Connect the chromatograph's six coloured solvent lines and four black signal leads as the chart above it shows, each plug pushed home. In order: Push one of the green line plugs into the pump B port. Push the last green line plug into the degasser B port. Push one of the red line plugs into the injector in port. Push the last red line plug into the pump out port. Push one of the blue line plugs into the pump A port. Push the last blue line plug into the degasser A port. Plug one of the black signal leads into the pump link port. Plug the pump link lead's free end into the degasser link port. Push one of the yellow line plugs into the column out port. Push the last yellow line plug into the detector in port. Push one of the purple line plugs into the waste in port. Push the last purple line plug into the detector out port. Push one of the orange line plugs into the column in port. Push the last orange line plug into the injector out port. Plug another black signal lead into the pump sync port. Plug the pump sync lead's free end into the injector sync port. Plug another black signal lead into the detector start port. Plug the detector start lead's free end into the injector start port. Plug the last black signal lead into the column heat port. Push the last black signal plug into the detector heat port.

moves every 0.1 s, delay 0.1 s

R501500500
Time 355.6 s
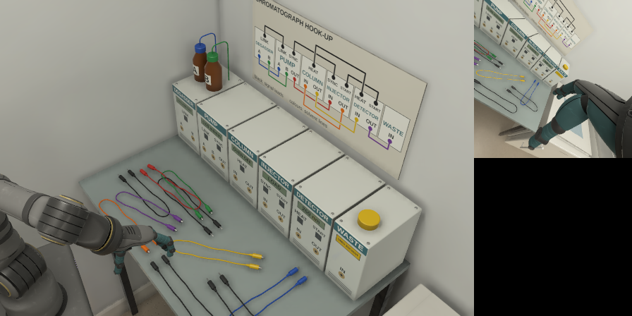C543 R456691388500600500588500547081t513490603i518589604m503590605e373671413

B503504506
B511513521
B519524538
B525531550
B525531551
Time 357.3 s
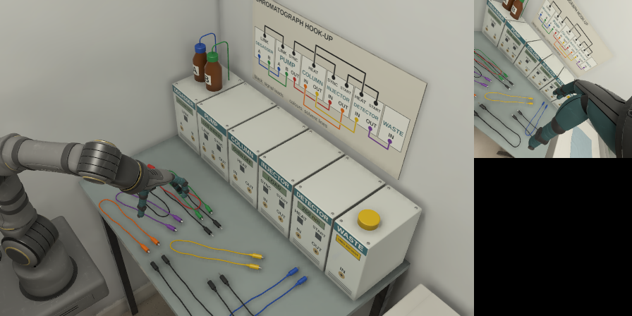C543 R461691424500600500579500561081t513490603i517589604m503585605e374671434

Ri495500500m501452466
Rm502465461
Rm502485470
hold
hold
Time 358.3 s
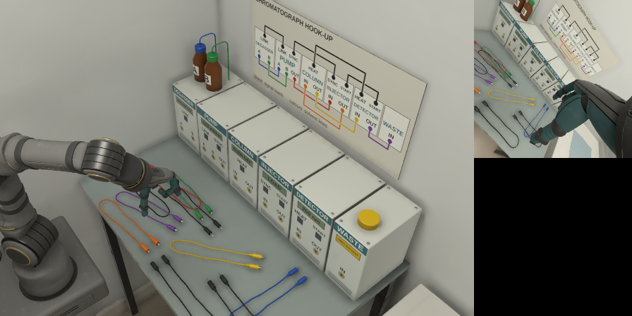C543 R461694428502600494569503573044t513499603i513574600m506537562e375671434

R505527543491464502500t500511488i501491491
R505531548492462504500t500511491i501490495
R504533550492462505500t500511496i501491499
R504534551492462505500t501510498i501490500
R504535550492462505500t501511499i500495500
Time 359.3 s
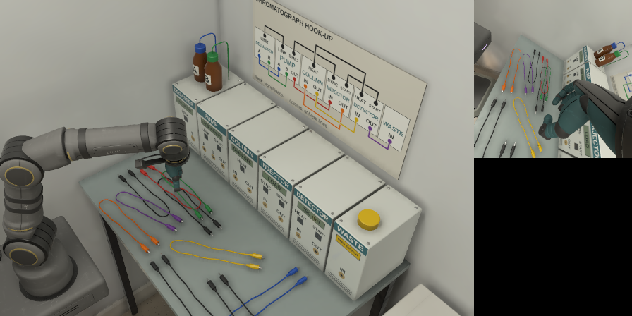C543 R463719464509596475477526594016t514518590i514556592m505537562e392674437

R503538547491464503500t501504500
R503540545491464503500t500503499i500498499m501500500
R503541544491464502500t500508497i501491496m501500498
R502542543491464502500t500501500i500499500m501500500
R502543542491465502500t500503499i500497499
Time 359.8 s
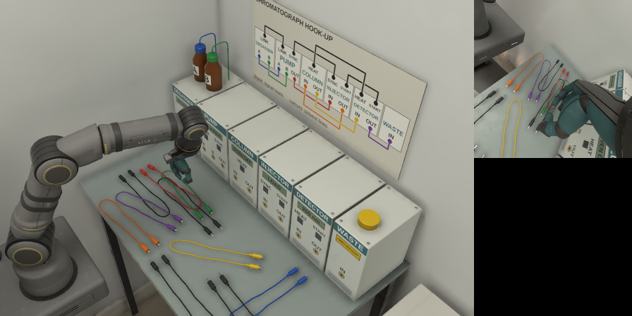C543 R464734481519594470436535569006t514526589i515551590m506537561e405680444

R502545540490465502500t500498501i499505502m500500501
R502547538489465503500
R502549533489466503500
R501551529488466504500i500501500
R500554523488467506500
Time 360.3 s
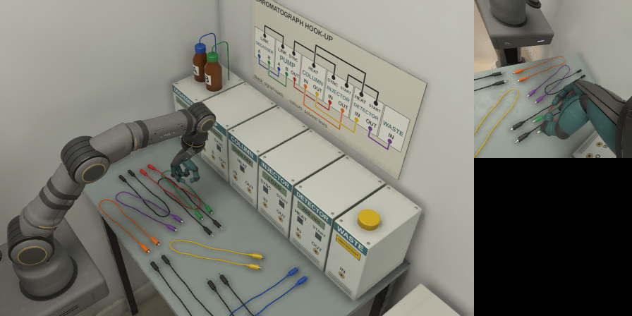C543 R465752495529590468412539527010t514524590i514555592m506537562e416691456

R500556518487467507500
R499558515487468508500
R498557512486467508500
R498552510487467509500
R498545508487466509500
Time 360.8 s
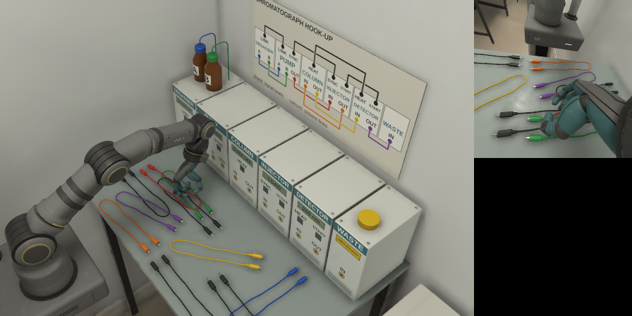C543 R465773501535587466407530481010t514524590i515555591m506537562e422706469

R499536506489468510500
R501528505490470509500
R502520504493477507500
R503513503495484505500
R502507502
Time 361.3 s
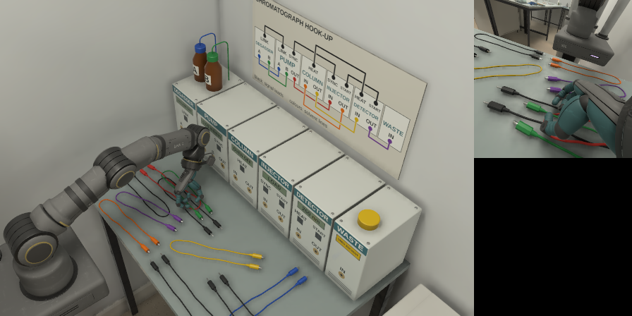C543 R465784503537587468418515445010t514524590i515555591m506537562e421717477

hold
hold
R500500500500499500500
hold
hold
R502501496499497501500
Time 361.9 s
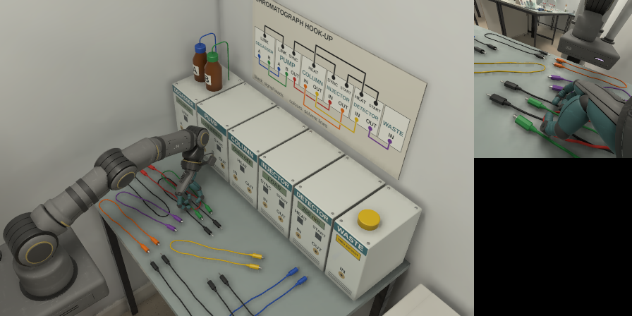C543 R465785504537587469420514442010t514524590i515555591m506537562e421719477

R504502492498494503500
R506504487497490505500
R507506486496488506500
R507507486495486506500
R507508488495486506500
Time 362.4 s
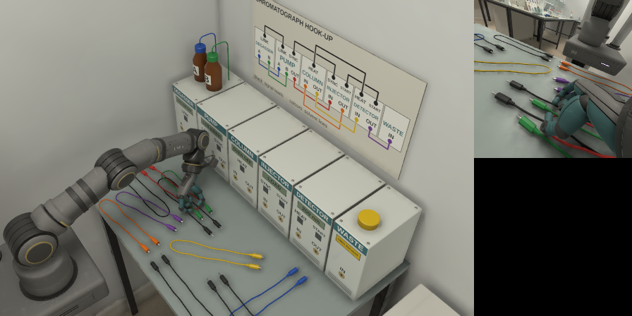C543 R467787500537588470425508434010t514524590i515555591m506537562e422719477

R506507491496488505500
R505506493497492504500
R503504496498495502500
hold
hold
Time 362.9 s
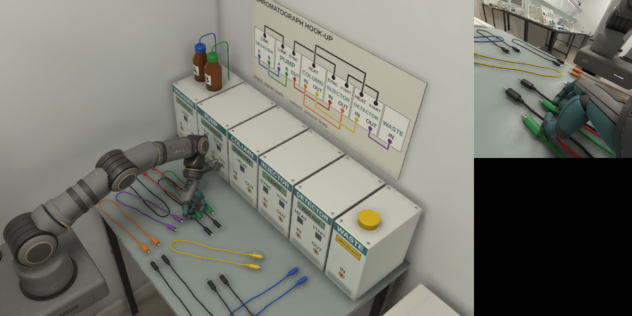C543 R469789498536588470434501425010t514524590i515555591m506537562e422720477

hold
Ri500501501
Rt500502500i500498501
Rt500505500i500496501
hold
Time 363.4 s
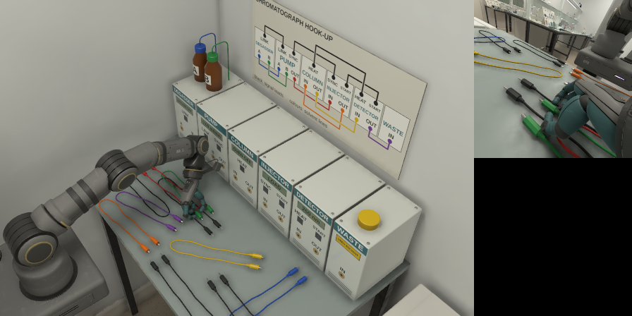C543 R469789497536588470435500424008t514525590i515554591m506537562e422720477

Ri500495500
Ri500495500
Rt500498500i500499500
Rt501501498i501496498m500500499
Rt501506497i501493497m500500497
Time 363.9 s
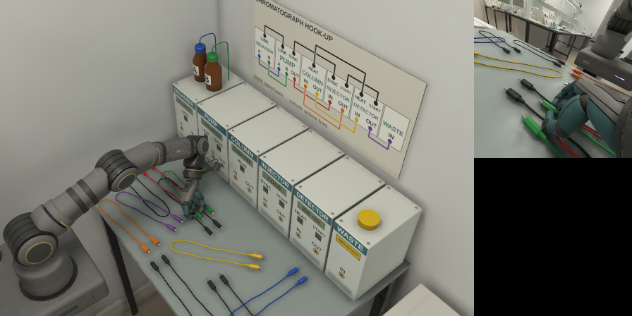C543 R469789497536588470435500424005t514527590i515551591m506537562e422720477

hold
R501497500m500500497
R500493500t501506498m500500497
R500487499i501494497
R500482499m500500497
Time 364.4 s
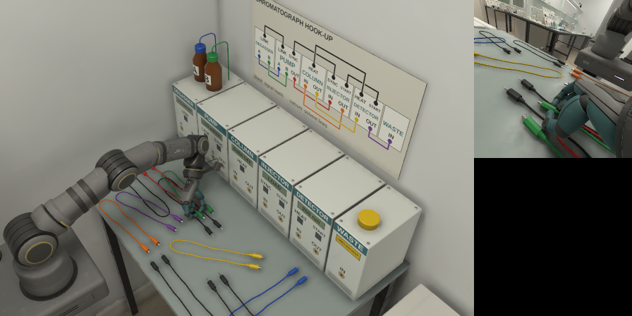C543 R469788497536588470435500424002t515528590i515549591m506537557e422719477

R500478499t501506498
R501477500
R500483500i501493497m500500498
hold
R500496499
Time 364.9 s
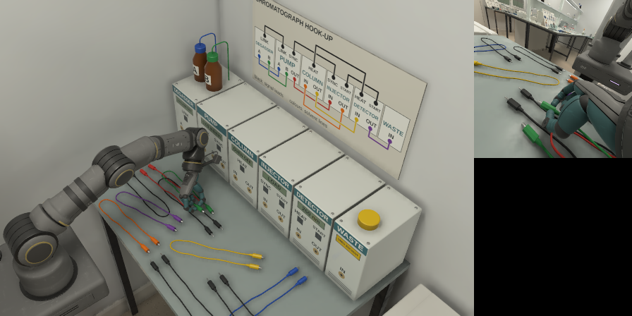C543 R469781497536588470435501424002t514528590i515549591m506537554e421715476

Rm500501498
hold
hold
R500496500506503499500t501508497i502492496
R498493501513507497500t502512494i503488493m500500501
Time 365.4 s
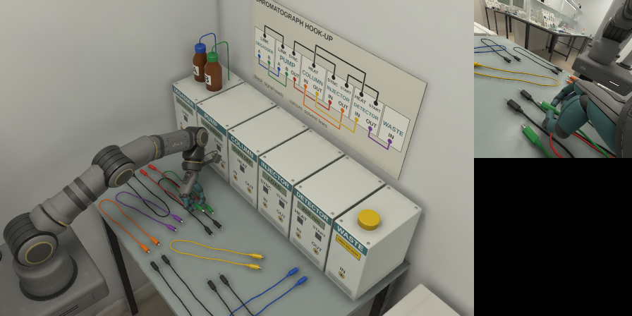C543 R469780497536589470434501425003t514528590i515548592m506538552e421714475

R496488501521512494500t502513493i503488492
R494483502526516492500t502514493i503487492
R491476504529519490500
R488471506531521489500m500500499
R485468507531522488500
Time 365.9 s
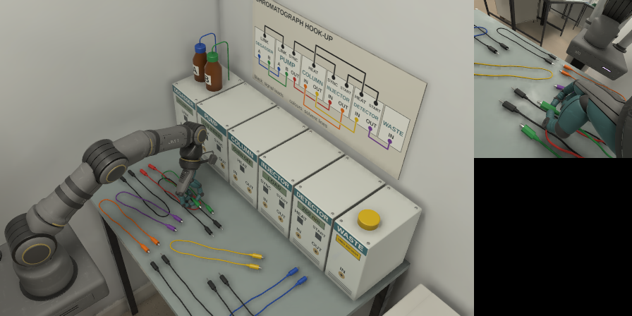C543 R467774499541591492423530444002t514529590i515548592m506538553e419698464

R484467507530523487500
R482467508529524487500
R482468509529524488500
R481469509528525488500
R481469509528526488500
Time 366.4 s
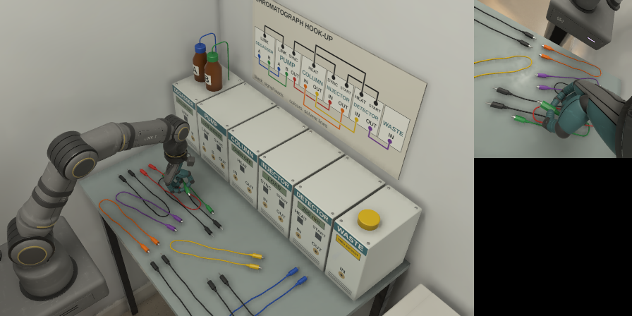C543 R460761503557582512419558487002t514529590i515548592m506538552e405681450

R480470510527526488500
R480470510527526489500
R480471510527526489500
R480471510528526489500
R479471510528526489500
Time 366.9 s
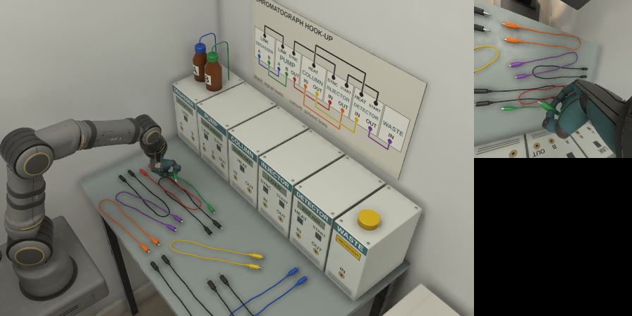C543 R453750507573566516433565536002t514529590i515548592m506538552e385672442

R479471511529525490500
R479471511530524490500
R480471511530523489500
R480471510531521488500
R481470510532519488500
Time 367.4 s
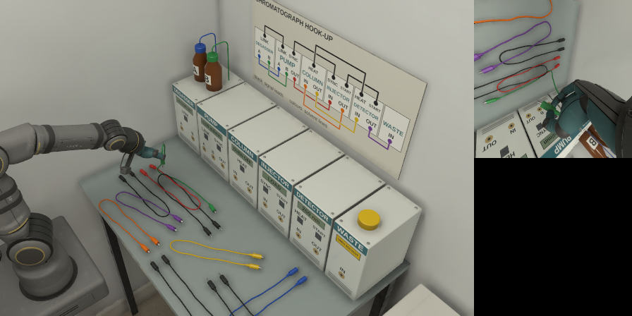C543 R445738512586549513460549577002t514529590i515548592m506538552e364672436

R482468509533518489500
R484465509534517490500
R485463509535516492500
R487462509537515494500
R488461509537514496500
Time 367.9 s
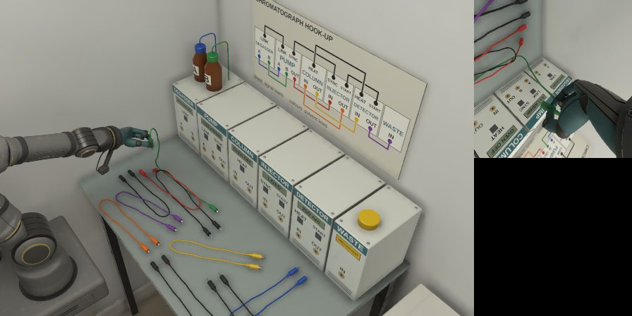C543 R438724515594533511484512598002t514529590i515548592m506538552e356674426

R489462508538513498500e506501484
R489463506537513501500e505501489
R489465504537513503500
R489467502537513505500
R490468502537514507500
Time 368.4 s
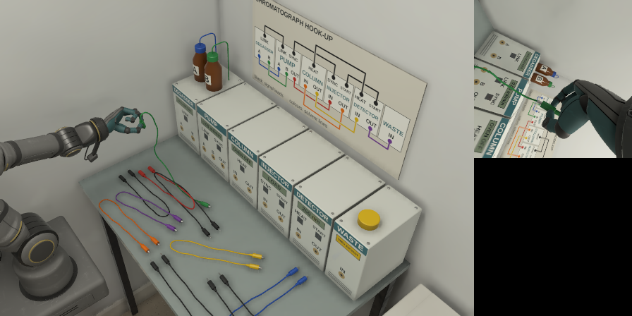C543 R434710517595530510502464593002t514529590i515548592m506538552e358675422

R492468501536514509500
R492467501535515510500
R493466501534515511500
R494465501534516513500
R495465502534516514500
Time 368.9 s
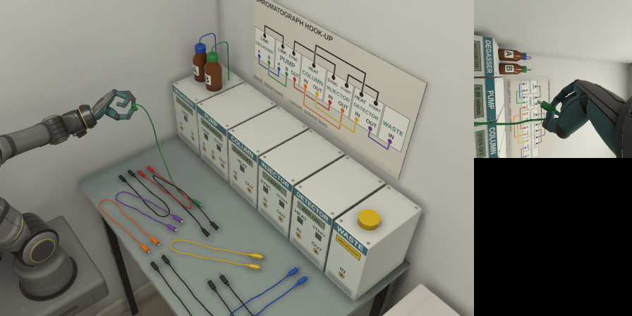C543 R430698518592540507526428564002t514529590i515548592m506538552e359674424

R496464502533515514500
R497464501533515514500
R497463501534515513500
R497463501534515514500
R498463501534515514500
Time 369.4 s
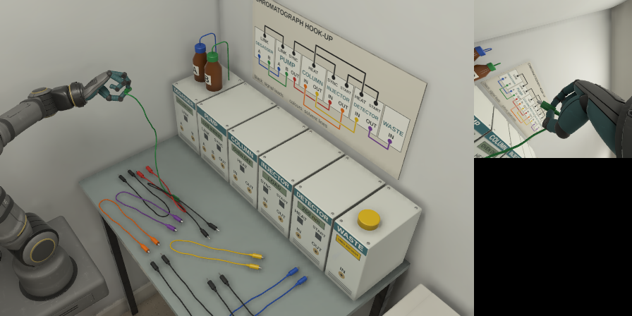C543 R428684519584553511550416521002t514529590i515548592m506538552e363673428

R498463500534515515500
R499463500533514515500
R499464500533514516500
R500463500533514517500
R500464500533513518500
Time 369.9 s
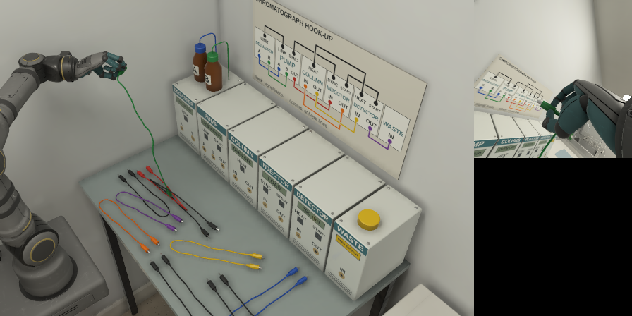C543 R427670519574563522567430474002t514529590i515548592m506538552e368672436

R500464500532512519500
R501466499532510520500
R502468499531510522500
R502473499530509523500
R502479499528509524500
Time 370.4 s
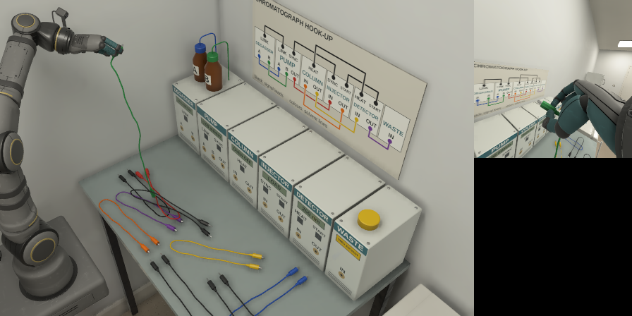C543 R426658520559570540576469442002t514529590i515548592m506538552e375672445

R502485499523507521500
R502490499518506516500
R502495499511503510500
R501497499
hold
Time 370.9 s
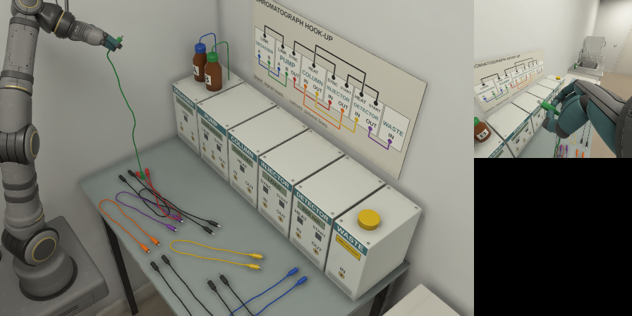C543 R426654520548571552575499433002t514529590i515548592m506538552e380674452

hold
hold
hold
hold
hold
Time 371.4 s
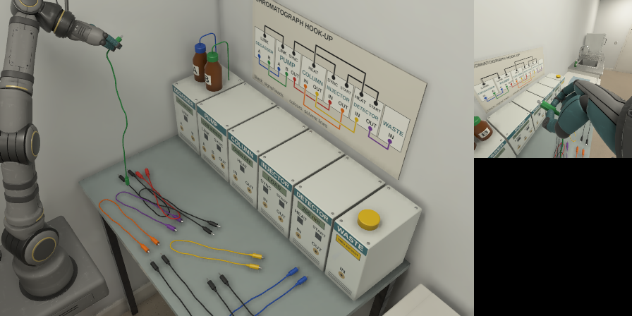C543 R426654520547571553575500433002t514529590i515548592m506538552e380674452

R502499499
hold
hold
hold
hold
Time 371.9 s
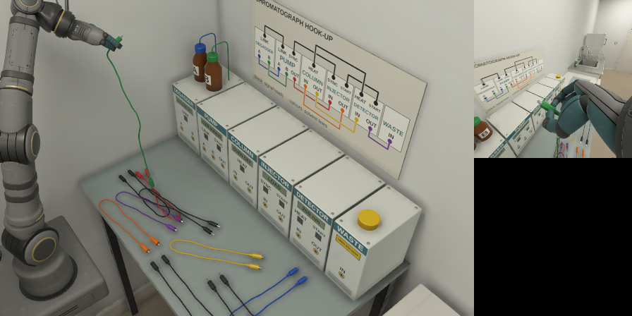C543 R426654520547571553575500433002t514529590i515548592m506538552e380674452

hold
hold
hold
hold
hold
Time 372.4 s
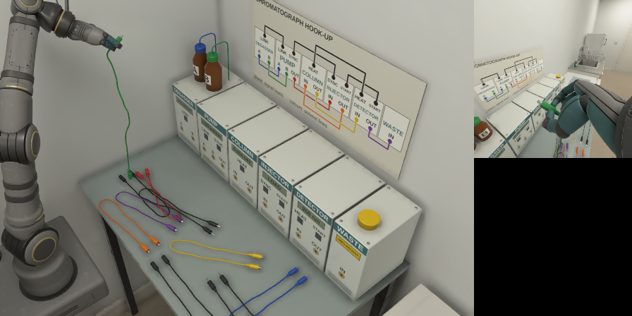C543 R426654520547571553575500433002t514529590i515548592m506538552e380674452

hold
hold
hold
hold
hold
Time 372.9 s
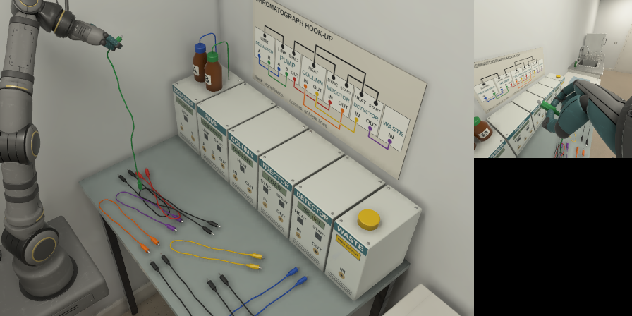C543 R426654520547571553575500433002t514529590i515548592m506538552e380674452

hold
hold
hold
hold
hold
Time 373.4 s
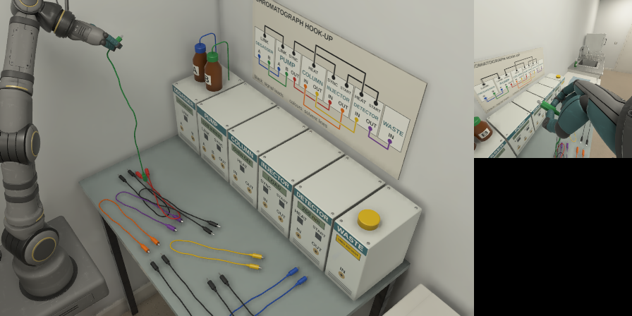C543 R426654520547571553575500433002t514529590i515548592m506538552e380674452

hold
hold
hold
hold
hold
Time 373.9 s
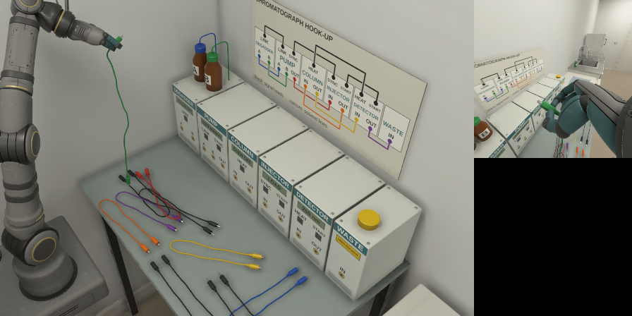C543 R426654520547571553575500433002t514529590i515548592m506538552e380674452

hold
hold
hold
hold
hold
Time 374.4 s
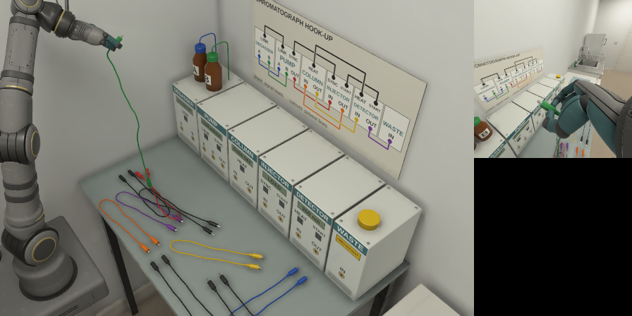C543 R426654520547571553575500433002t514529590i515548592m506538552e380674452

hold
hold
hold
hold
hold
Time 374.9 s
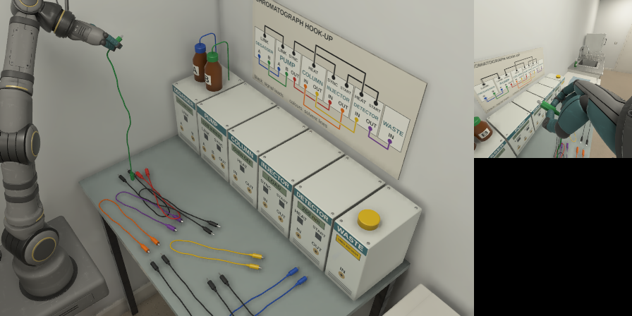C543 R426654520547571553575500433002t514529590i515548592m506538552e380674452

hold
hold
hold
hold
hold
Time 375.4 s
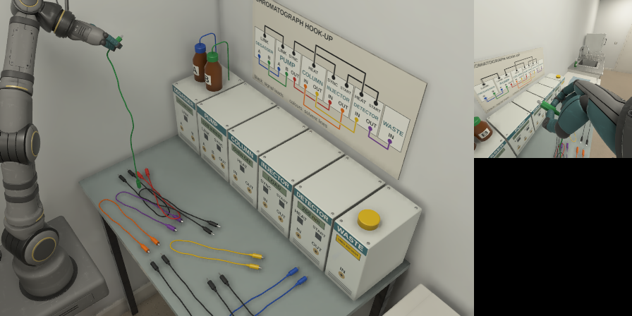C543 R426654520547571553575500433002t514529590i515548592m506538552e380674452

hold
hold
hold
hold
hold
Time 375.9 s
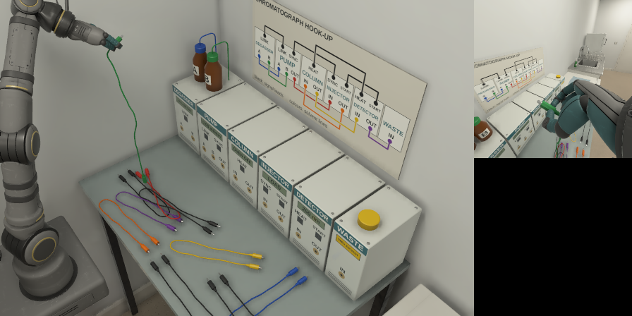C543 R426654520547571553575500433002t514529590i515548592m506538552e380674452

hold
hold
hold
hold
hold
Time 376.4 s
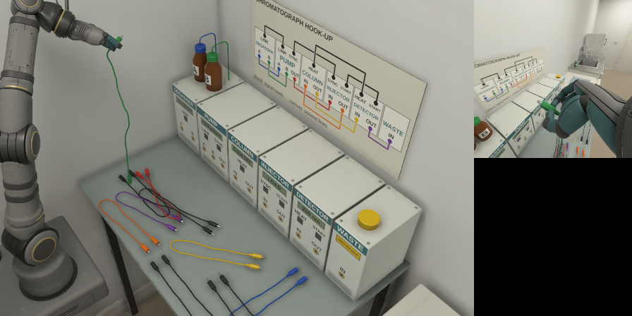C543 R426654520547571553575500433002t514529590i515548592m506538552e380674452

hold
hold
hold
hold
hold
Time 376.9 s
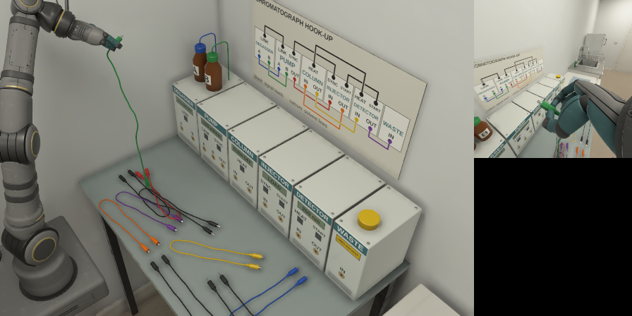C543 R426654520547571553575500433002t514529590i515548592m506538552e380674452

hold
hold
hold
hold
hold
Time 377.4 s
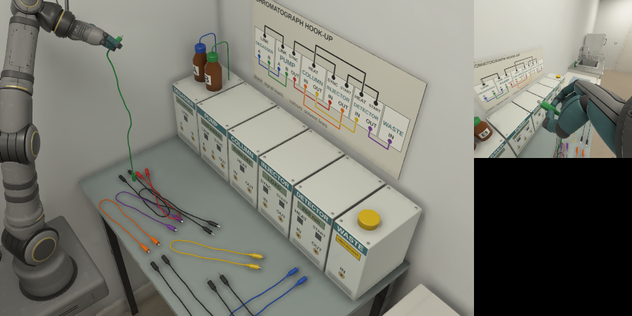C543 R426654520547571553575500433002t514529590i515548592m506538552e380674452

hold
hold
hold
hold
hold
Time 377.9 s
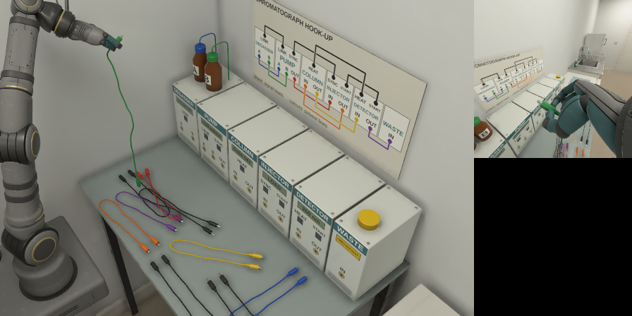C543 R426654520547571553575500433002t514529590i515548592m506538552e380674452

hold
Rt503513493i503487491
hold
hold
hold
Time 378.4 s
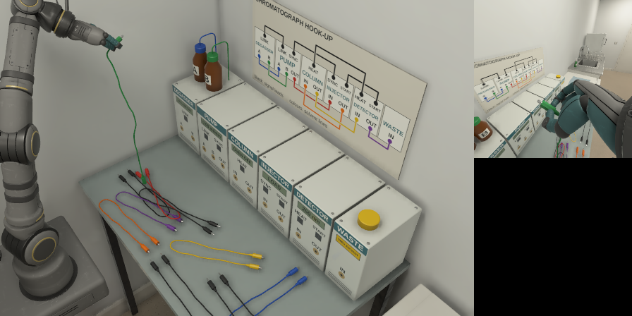C543 R426654520547571553575500433002t515529590i515548592m506538552e380674452

hold
hold
hold
hold
hold
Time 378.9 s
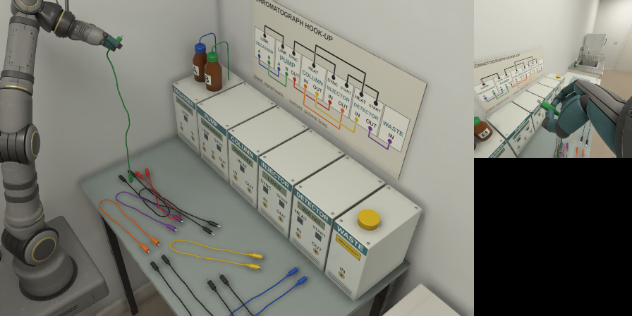C543 R426654520547571553575500433002t515529590i515548592m506538552e380674452

hold
hold
hold
hold
hold
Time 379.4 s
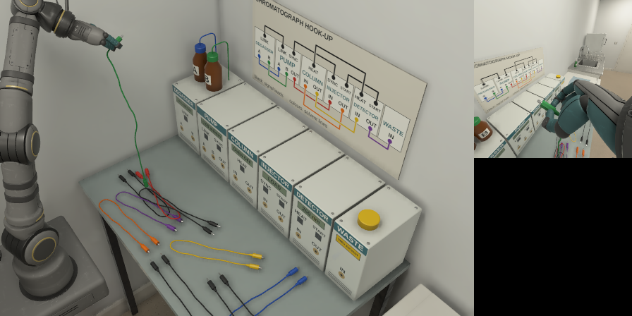C543 R426654520547571553575500433002t515529590i515548592m506538552e380674452

hold
hold
hold
hold
hold
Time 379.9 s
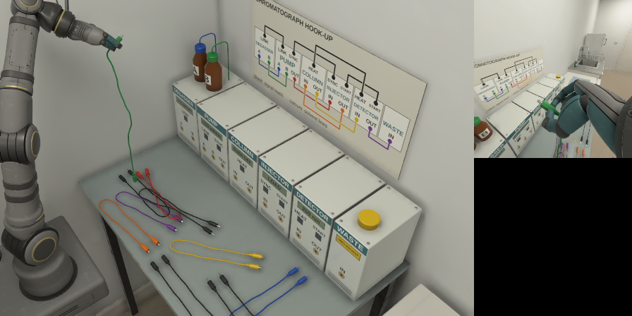C543 R426654520547571553575500433002t515529590i515548592m506538552e380674452

hold
hold
hold
hold
hold
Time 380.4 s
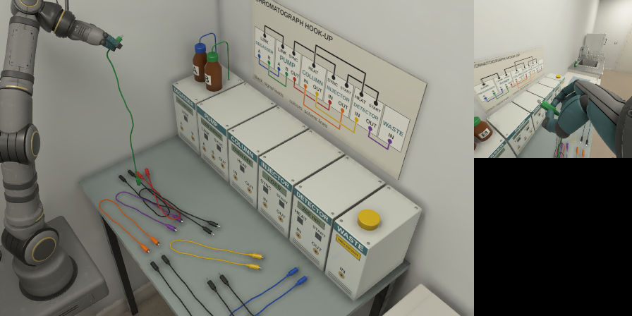C543 R426654520547571553575500433002t515529590i515548592m506538552e380674452

hold
hold
hold
R515500481499501500500
R528500463497501499500
